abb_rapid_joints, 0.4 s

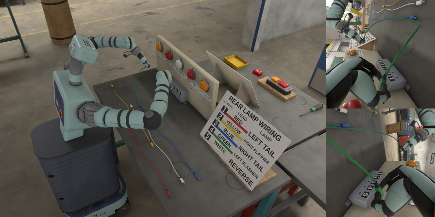R joints 94 74 -62 107 114 -59 -30, 579 -145 169, 57 -3 -82, 0 100 -4, 3, tips 14 27 90, 15 48 92, 6 38 53. L joints 91 73 -58 107 113 -59 -30, 579 142 170, 57 -1 -82, 0 100 0, 2, tips 15 -28 91, 16 -47 92, 5 -38 53. Torso joints 168. Base. Camera -65 -1249 1089, 36 67 -65, 88 -48 -1
T_ROB_R: MoveAbsJ [93.9,74.0,-61.6,106.9,113.5,-59.2,-29.9], vmax, fine, tool0;
T_ROB_R: g_MoveTo 2.5;
T_ROB_R: Set_thumb [14.2,27.5,90.5];
T_ROB_R: Set_index [15.4,47.5,91.7];
T_ROB_R: Set_middle [5.8,37.7,52.7];
T_ROB_L: MoveAbsJ [90.8,73.4,-58.0,106.9,113.4,-58.6,-30.3], vmax, fine, tool0;
T_ROB_L: g_MoveTo 2.3;
T_ROB_L: Set_thumb [15.0,-27.6,90.8];
T_ROB_L: Set_index [15.8,-47.4,92.0];
T_ROB_L: Set_middle [5.1,-37.5,52.8];
Set_torso [167.7];
Set_base [0.0,0.0,0.0];

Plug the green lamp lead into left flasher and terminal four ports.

T_ROB_R: MoveAbsJ [93.5,74.5,-61.4,107.0,113.9,-59.0,-30.5], vmax, fine, tool0;
T_ROB_R: g_MoveTo 0.0;
T_ROB_R: Set_thumb [14.7,31.9,88.4];
T_ROB_R: Set_index [16.1,42.9,89.1];
T_ROB_R: Set_middle [5.8,37.2,52.9];
T_ROB_L: MoveAbsJ [91.2,73.0,-58.3,106.9,113.0,-58.8,-29.7], vmax, fine, tool0;
T_ROB_L: g_MoveTo 0.0;
T_ROB_L: Set_thumb [15.7,-32.8,88.6];
T_ROB_L: Set_index [16.4,-42.5,89.1];
T_ROB_L: Set_middle [5.1,-37.5,53.8];
Set_base [6.4,85.6,-0.1];
